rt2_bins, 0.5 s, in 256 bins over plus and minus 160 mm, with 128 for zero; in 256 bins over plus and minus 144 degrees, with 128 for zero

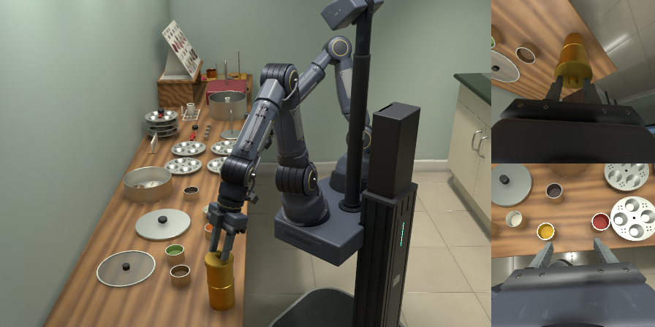R 390 83 146, 43 37 -82, 65 -76 0, 80. L 12 599 171, 4 33 -94, -99 12 0, 40. Base. Camera -790 1336 949, 62 -66 -43, -74 -67 -3

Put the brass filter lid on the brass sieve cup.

0 128 128 128 128 128 128 70 91 95 165 127 128 143 75 128 128 128
